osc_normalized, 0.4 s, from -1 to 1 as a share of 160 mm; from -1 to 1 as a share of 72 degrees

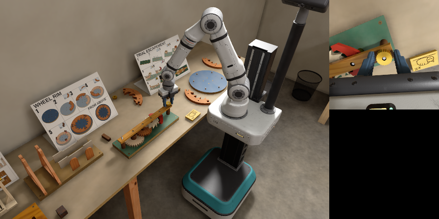R 244 -339 86, 0 0 -100, -96 29 0, 39. Base. Camera 1156 421 1113, -56 -48 -67, -65 76 0

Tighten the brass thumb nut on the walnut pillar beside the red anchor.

[0.000, 0.000, -0.001, 0.000, 0.000, -0.613, 0.63, 0.000, 0.000, 0.000]
